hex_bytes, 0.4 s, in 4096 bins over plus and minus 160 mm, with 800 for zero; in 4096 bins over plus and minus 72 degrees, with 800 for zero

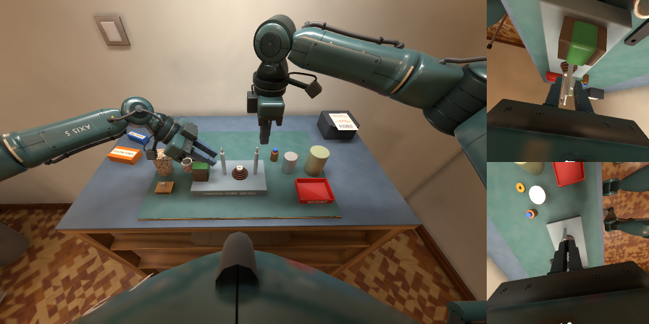R 52 290 362, -1 100 0, 1 0 -100, 6. L -88 368 370, 73 69 1, -1 0 100, 24. Base. Head -1 46. Camera 494, 0 72 69, 100 0 0

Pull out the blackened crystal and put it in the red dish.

C8490B80B800800800FFFA9076D56B7FDB437FFC81800800800800800
